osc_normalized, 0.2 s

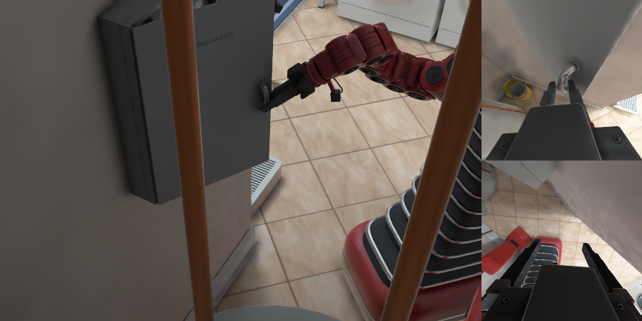R 655 -170 1169, 0 0 -100, 0 -100 0, 80. L 693 120 1247, 70 -26 -67, -35 -94 0, 23. Camera 1070 1286 2294, -18 -68 -71, -96 26 -1

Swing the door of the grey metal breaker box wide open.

[0.000, 0.000, 0.000, 0.000, 0.000, 0.000, -1.00, 0.000, 0.002, -0.001, 0.000, 0.000, 0.000, 0.33]
